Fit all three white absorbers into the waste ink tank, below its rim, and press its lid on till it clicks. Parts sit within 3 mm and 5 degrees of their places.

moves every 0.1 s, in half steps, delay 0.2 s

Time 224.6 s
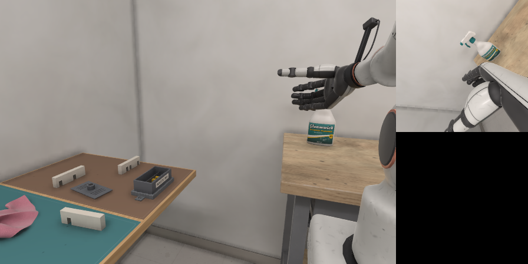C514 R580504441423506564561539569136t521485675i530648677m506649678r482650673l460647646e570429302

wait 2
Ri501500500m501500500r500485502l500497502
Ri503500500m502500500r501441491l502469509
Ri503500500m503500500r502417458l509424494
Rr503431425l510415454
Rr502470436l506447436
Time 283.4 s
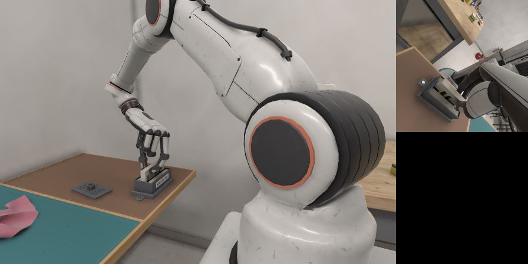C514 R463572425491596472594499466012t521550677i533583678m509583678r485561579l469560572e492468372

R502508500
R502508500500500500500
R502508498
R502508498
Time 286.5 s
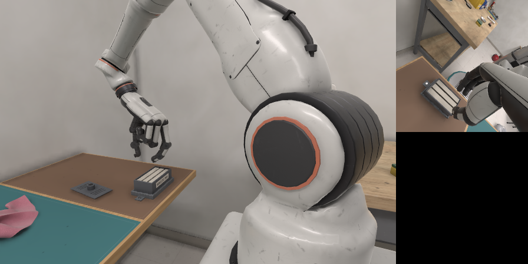C514 R461560424485599496597513479043t521534677i534599678m509598678r486557593l469556585e498450356

R474498483531480504500
R467498480529478502500
R457498479524474499500
R447498481518470498500
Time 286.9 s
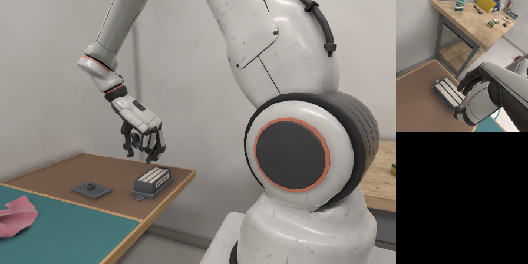C514 R456560422481597518598520497043t521534677i534599678m509598678r486557593l469556585e501442344

R441498482512468496500
R439498480507466495500
R439498480505464495500
R441498480505464495500
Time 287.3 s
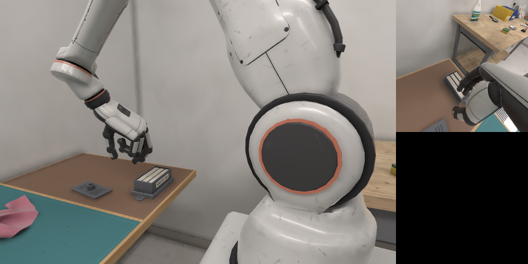C514 R444560419477594527596517522043t521534677i534599678m509598678r486557593l469556585e499441338

R443498481501466494500
R449498482499468490500
R460498485498468488500
R472498488501472490500
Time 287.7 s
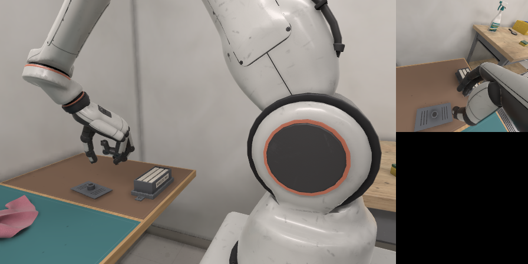C514 R430560414475594523587511548043t521534677i534599678m509598678r486557593l469556585e495442335

R483496492501478492500
R491498495499484492500
R494500497499488494500
R498502498499494496500
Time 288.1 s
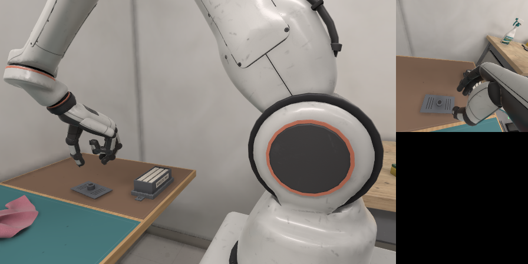C514 R423560411480596518576504565043t521534677i534599678m509598678r486557593l469556585e492443334

R502504500
R502504500
hold
hold
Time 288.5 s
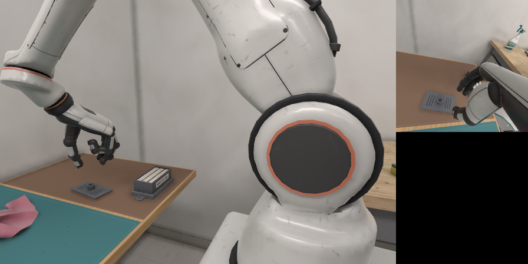C514 R422561411482597516572502569043t521534677i534599678m509598678r486557593l469556585e491443334

hold
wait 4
R492512515495498495500
R480524531490498487500
R470540544484500482500
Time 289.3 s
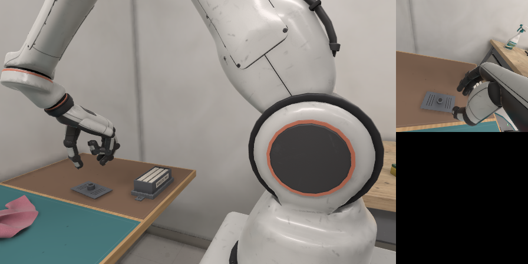C514 R422561411482597516572502569043t521534677i534599678m509598678r486557593l469556585e491443334

R466548549484500482500
R470560544484500484500
R478560529489500489500
R490556517495498495500
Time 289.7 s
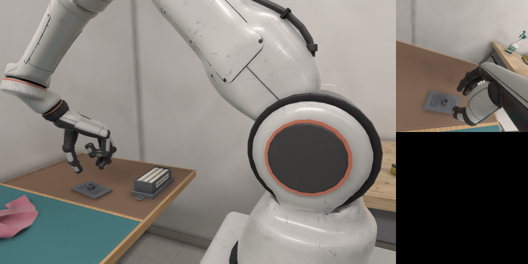C514 R417569419495600505572500570043t521534677i534599678m509598678r486557593l469556585e479456344

R497546504
R500534500
R502524498
R502514500
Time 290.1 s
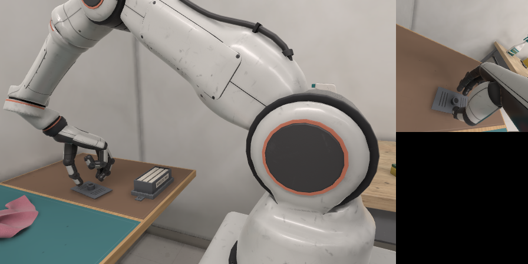C514 R414582423501600499571500570043t521534677i534599678m509598678r486557593l469556585e471468350

R502506500
hold
hold
hold
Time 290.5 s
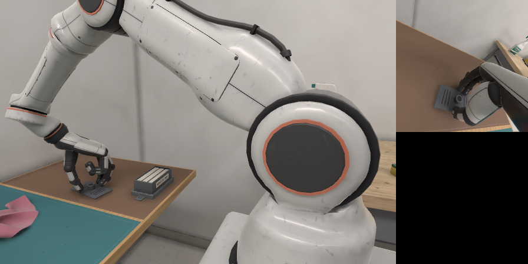C514 R414586423500600500571500570043t521534677i534599678m509598678r486557593l469556585e470469350

R500498500500502500500t500505500i500494500m500494500
hold
R500498498500502500500t500505500i500494500m500494500
Rt500504500i500494500m500494500
Rt500504500i500494500m500494500
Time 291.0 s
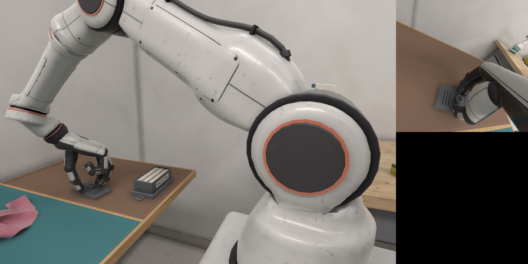C514 R413586423500600500572500569033t521539677i534594678m509593678r486557593l469556585e470470350

Rt500504500i500494500m500494500
Rt500504500i500494500m500494500
Rt500505500i500493500m500494500
Rt500505500i500493499m500494499
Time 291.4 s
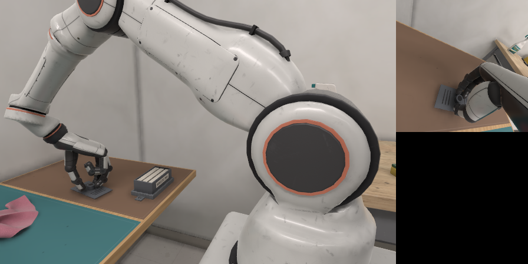C514 R413586423500600500572500569021t521543677i534586679m509586678r486557593l469556585e470470350

Rt500501499i500497499m500498499
R502500500t501508497i499496498m500496498r500500499l501500499
Rt501516495i498493497m500494497r500500496l501501496
Rt502521494i498491497m499492496
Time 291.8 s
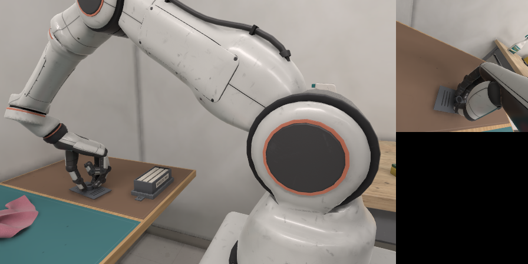C514 R413586423500600500572500569016t521544677i534582679m509582679r486557593l469556585e470470350

Rr500500496l501501496
R502494500t502519495i498490497r500500496l501501497
R502474500t502518495r500501496l501501497
R502448500m500492496r500501496l500501497
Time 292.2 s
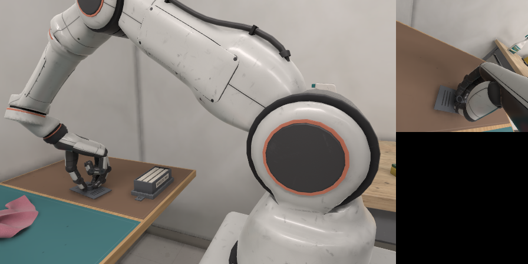C514 R413586423500600500572500569014t521547676i534582678m508581678r486557589l470557580e470470351

R504422497503498504500r500501496l500501497
R508406497505496507500
R514404496514490512500r500501496l500501497
R524416495520484517500
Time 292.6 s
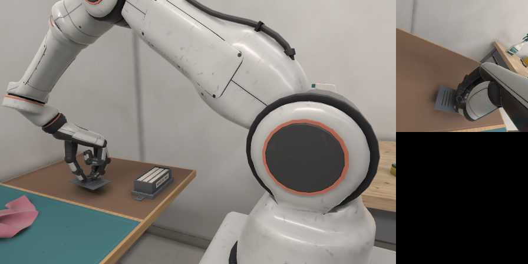C514 R413576423499600501572500569014t521547676i534582678m508581678r486558584l469558576e473465349

R533440494523480519500
R540462495524478517500r499502499l500500498
R548482498522476511500
R555494503519472504500
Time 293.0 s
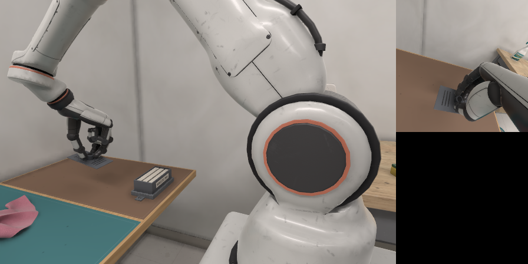C514 R417558423486598513563499577014t521547676i534582678m508581678r486558581l469559573e488447339

R552500509511468494500r500502499
R550500512506466487500
R546496514506466485500
R545496516506466485500
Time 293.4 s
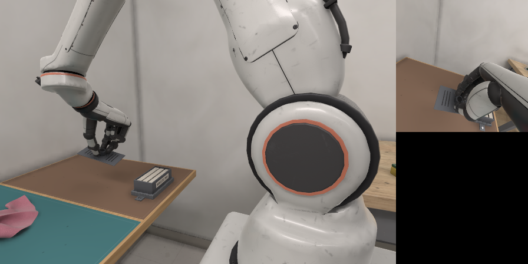C514 R427556424478595522545490589014t521547676i534582678m508581678r485560580l469559572e501438334

R543498519506466487500
R539498517505466489500
R538498515502466488500
R538496515500466486500
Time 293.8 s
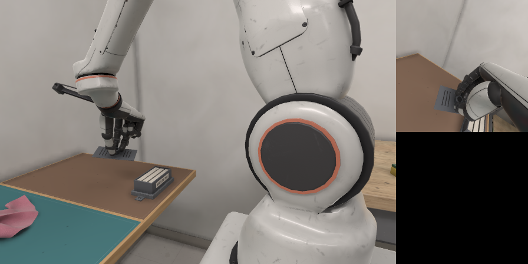C514 R438556428483597520514483597014t521547676i534582678m508581678r486561579l469559572e511434332

R538498513496466486500
R538498511494466485500
R533498508492470487500
R527496505492476489500
